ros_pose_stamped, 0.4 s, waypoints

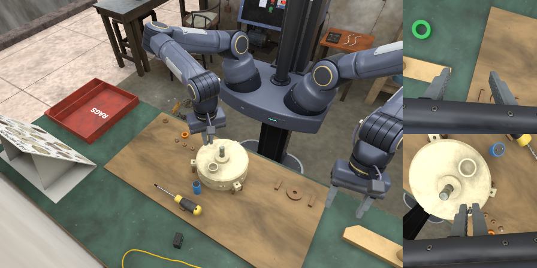R 483 -49 1032, -1 0 -100, 75 -67 0, 7. L 498 374 1045, 32 5 -95, 17 -99 0, 62. Base. Camera 916 270 1673, -52 -41 -75, -56 83 -7
right_pose: {position: {x: 0.4830, y: -0.0492, z: 1.0318}, orientation: {x: 0.912, y: 0.409, z: -0.004, w: 0.001}}
right_gripper: {position: 0.0073}
left_pose: {position: {x: 0.4981, y: 0.3741, z: 1.0449}, orientation: {x: -0.983, y: -0.084, z: -0.161, w: 0.012}}
left_gripper: {position: 0.0615}
base: {forward: 0.0000, left: 0.0000, turn_left: 0.000}

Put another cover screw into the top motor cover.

right_pose: {position: {x: 0.5124, y: 0.0663, z: 1.0151}, orientation: {x: 0.870, y: 0.492, z: 0.001, w: 0.001}}
right_gripper: {position: 0.0000}
left_pose: {position: {x: 0.4979, y: 0.3742, z: 1.0450}, orientation: {x: -0.983, y: -0.084, z: -0.161, w: 0.012}}
